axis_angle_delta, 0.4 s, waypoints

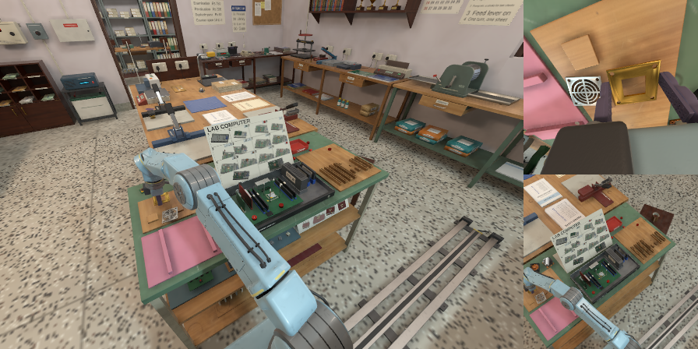R 744 182 55, 1 11 -99, 100 -8 0, 61. Base. Camera 13 139 666, 67 -41 -62, -52 -85 0

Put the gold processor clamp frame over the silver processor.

position: -2.2 -5.3 7.3; rotation: -0.05 0.07 -1.00 11.3; gripper: 5.1
